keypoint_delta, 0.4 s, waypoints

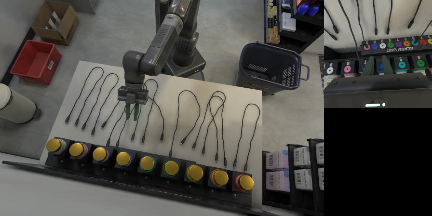R -117 733 232, -12 70 -70, 98 -1 -18, 21. Base. Camera 882, 1 94 35, 100 -1 0

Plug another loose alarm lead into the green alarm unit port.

R538557472499500502499501502 B500500500
